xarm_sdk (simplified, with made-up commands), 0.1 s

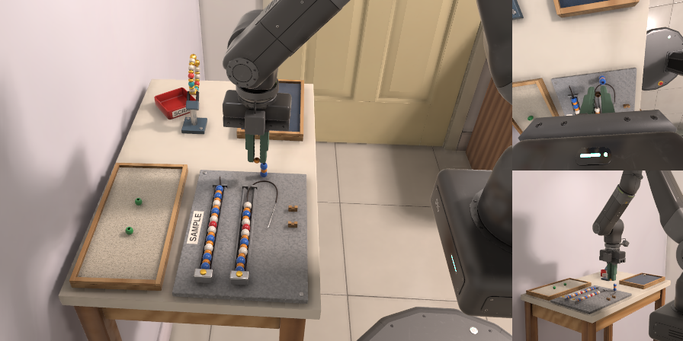R 493 -130 60, 0 0 -100, -100 4 0, 11. Base. Camera 443 575 637, 6 -75 -66, -100 -7 0
arm.set_servo_cartesian([493.1, -129.5, 59.8, -179.8, 0.0, -92.5])
arm.set_gripper_position(84)
base.move(0.0, 0.0, 0.0)

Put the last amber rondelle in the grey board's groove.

arm.set_servo_cartesian([482.8, -143.9, 53.2, -179.9, 0.1, -95.5])
arm.set_gripper_position(62)
